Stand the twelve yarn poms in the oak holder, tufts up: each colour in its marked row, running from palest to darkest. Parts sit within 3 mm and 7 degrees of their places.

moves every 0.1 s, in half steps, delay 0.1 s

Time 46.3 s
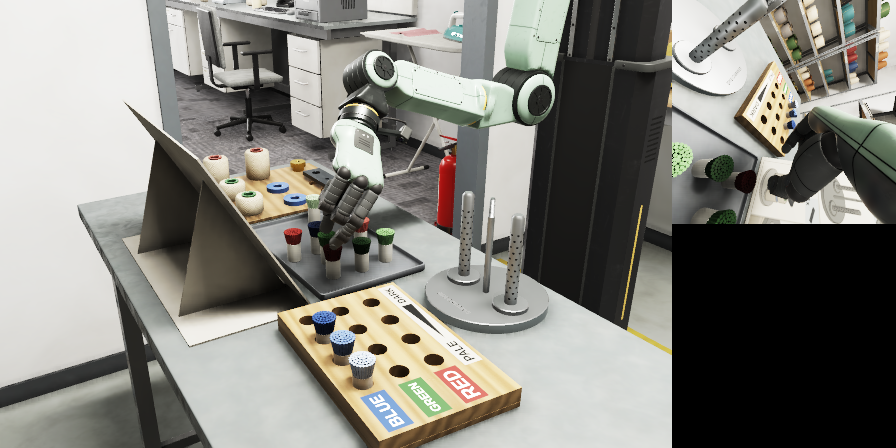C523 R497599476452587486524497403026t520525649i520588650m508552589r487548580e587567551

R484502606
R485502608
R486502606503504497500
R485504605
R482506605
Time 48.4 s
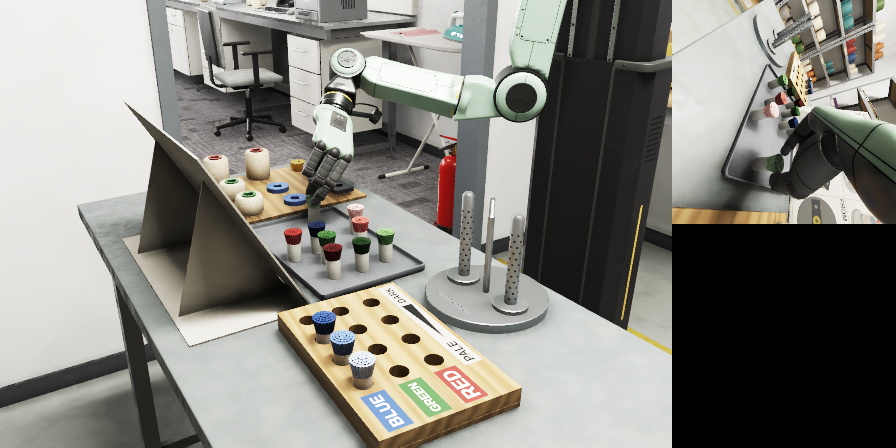C523 R488609540453587488520497402017t520531649i520582650m508552589r487548580e589567561

R503510500t500505500i501494500
R500504500t500501500i500498500
R500502500t500504499i500495499m500500499r500500499
Rt501508497i501491497m500500497r500500497
Rt502511497i502488497m500500496r500500496
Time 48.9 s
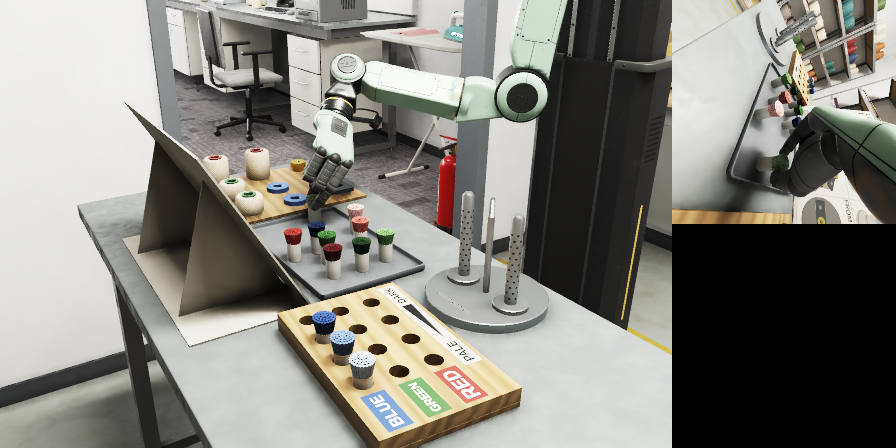C523 R488611540453587488520497402012t519534649i520578650m508552589r487548579e589567560

R500498500m500500496r500500496
R500492500t501512497m500500496r500500497
R500476500i501489497m500500496r500500497
R501460496m500500496r500501497
R505450477
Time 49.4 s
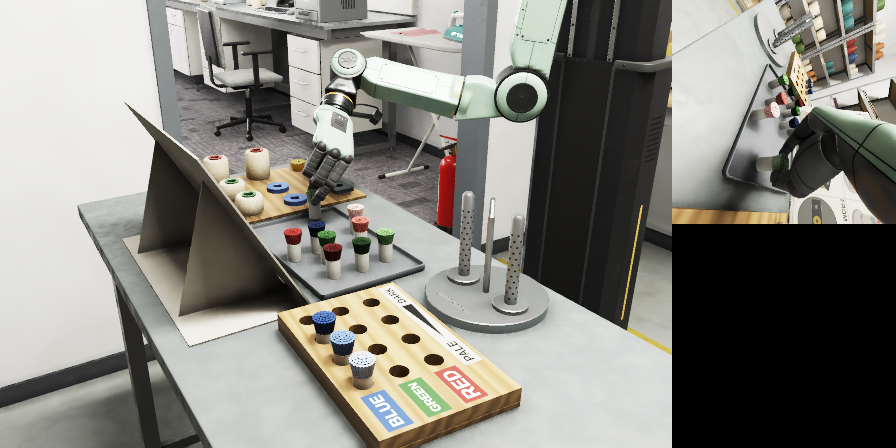C523 R488608540453587488520497402011t520534648i521577650m508552582r487548573e589567560

R509446456m500500496r500501497
R516454429500498500500
R520464408m500501497r500501497
R524472398499496499500
R525480396499494499500
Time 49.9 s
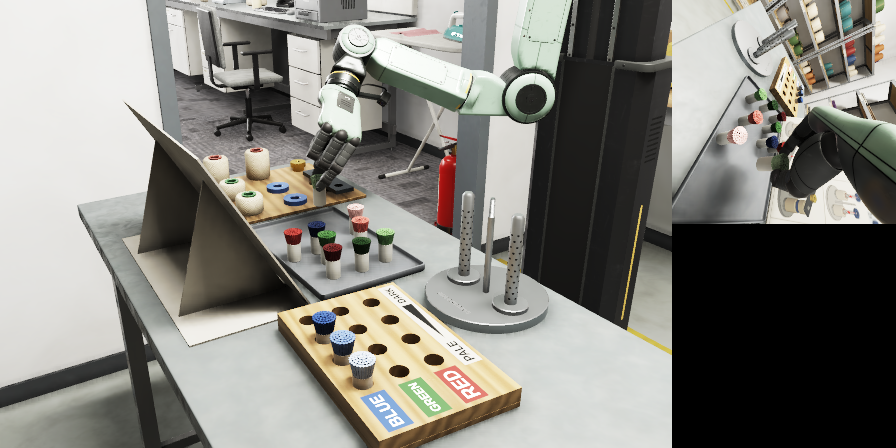C523 R492595522453587489520498402011t520534648i521577650m508553577r486550569e591567559

R522486396m500501499r500501499
R522488396497494500500
R524490395
R525494393499494501500
R525496393499492501500
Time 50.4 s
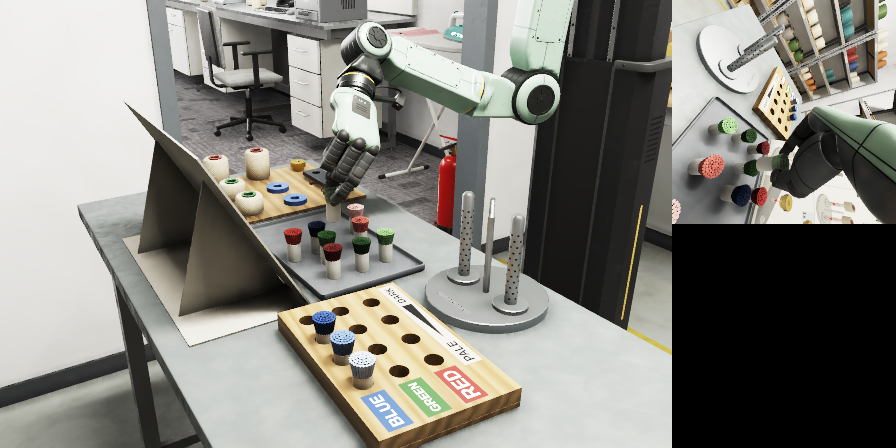C523 R499592493454588487524498403012t520534648i521577650m508554576r486551568e591567556

R524498395497492500500
R522500394497494500500
R522502394497494500500
R524504395497494500500
R524506395497494500500
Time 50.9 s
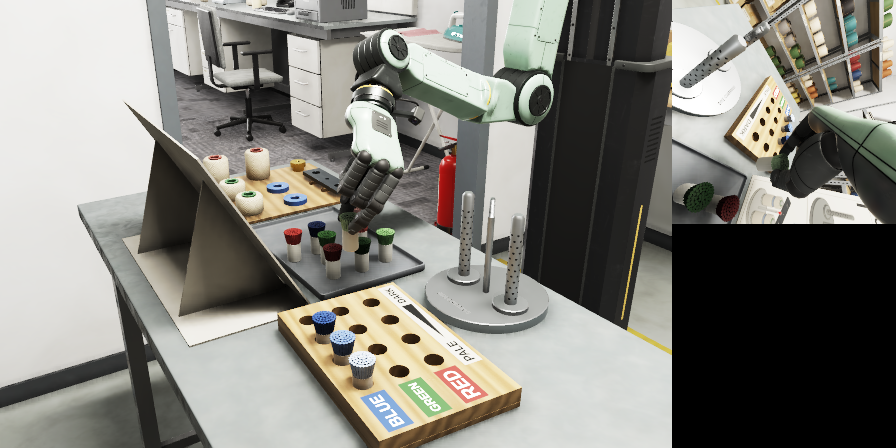C523 R506592464454588484530498405012t520534648i521577650m508554576r486551568e586566549

R524506395497494500500
R524506395497494500500
R524510395497494500500
R524512395499494501500
R525516393
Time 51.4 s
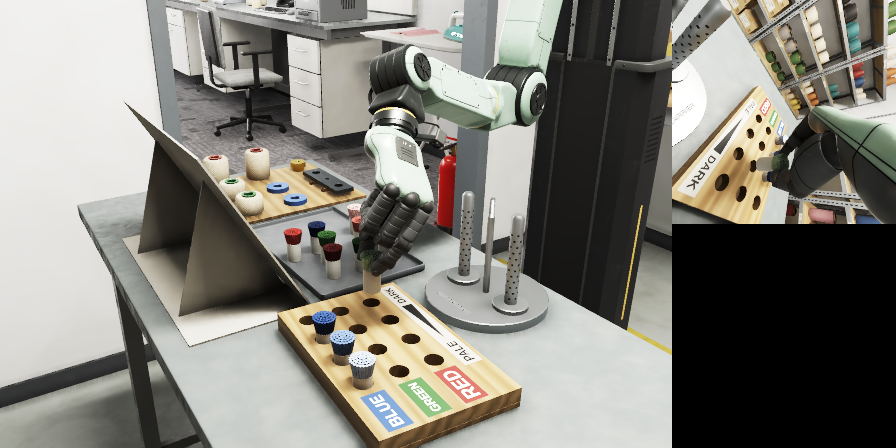C523 R512594435455587482534498406012t520534648i521577650m508554576r486551568e579563537

R524520398499496499500
R520524408
R516526423
R510528452
R505526480
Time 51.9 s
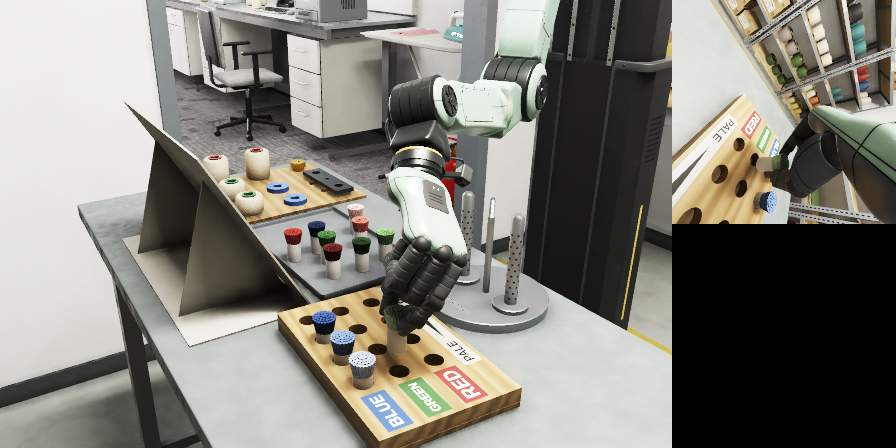C523 R518599412456588481536498407012t520534648i521577650m508554576r486551568e575557521

R501518496
hold
hold
R500500500
hold
hold
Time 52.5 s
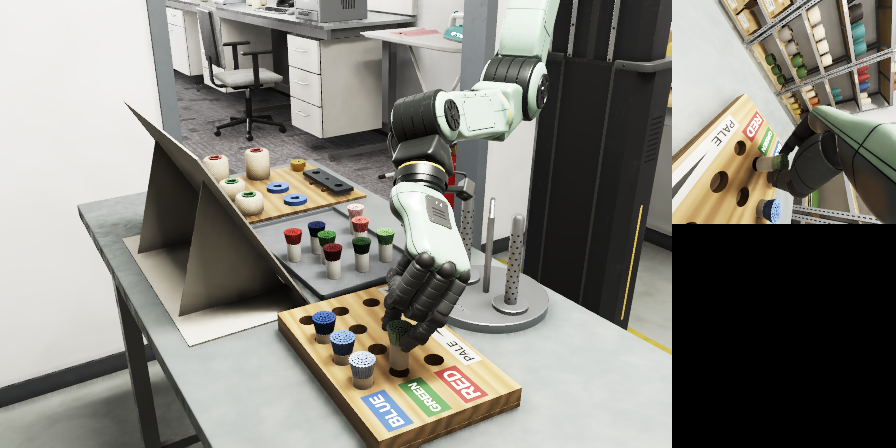C523 R518603409456588480537497407012t520534648i521577650m508554576r486551568e574557519

hold
R500502500
R499508499
R500510497
R499510499
R500510500
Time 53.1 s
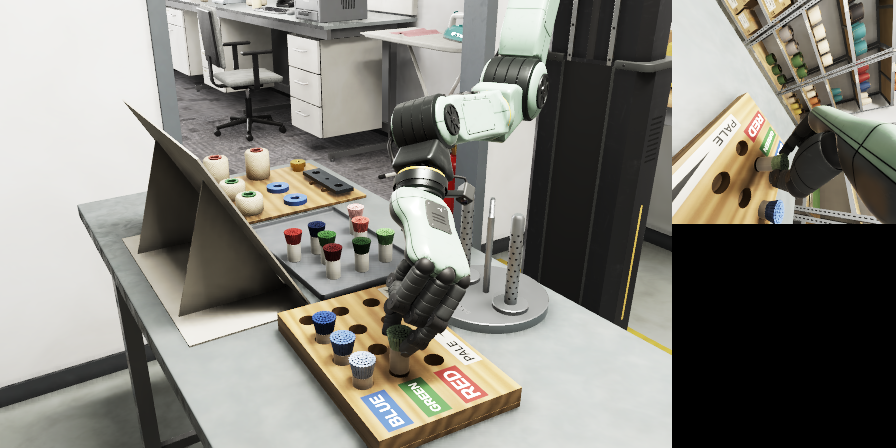C523 R518605408456588480537497407012t520534648i521577650m508554576r486551568e574556519

R500510500
R500510500
R500510500
R500510500
R500512500
